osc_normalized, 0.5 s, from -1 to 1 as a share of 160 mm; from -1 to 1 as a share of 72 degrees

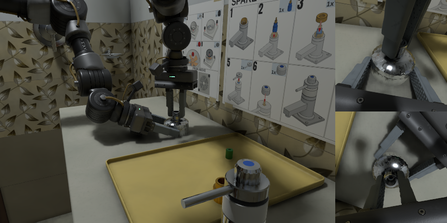R 617 -110 59, 1 -1 -100, -48 88 -1, 24. L 603 -104 14, 83 -41 -37, -44 -90 0, 71. Camera 210 -609 264, 57 76 -30, 80 -60 -1

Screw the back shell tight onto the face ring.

[-0.005, -0.005, 0.000, 0.004, 0.002, -0.310, 1.00, -0.001, -0.003, 0.000, 0.000, 0.000, -0.001, -0.13]
